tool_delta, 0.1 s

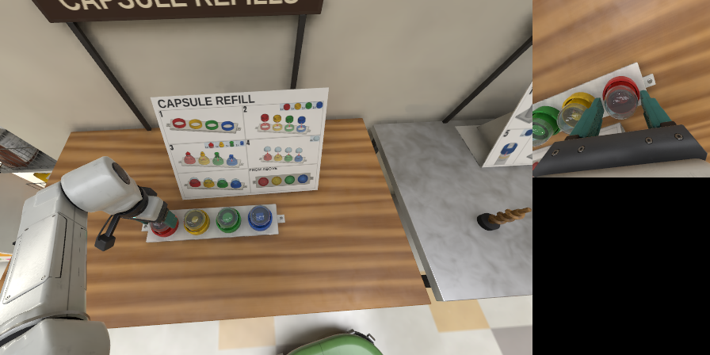R -287 552 164, 0 100 0, -99 0 13, 65. Base. Head -15 62. Camera 607, 0 88 47, 100 0 0

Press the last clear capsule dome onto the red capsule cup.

R500500500500500500504 B500500500 E500499
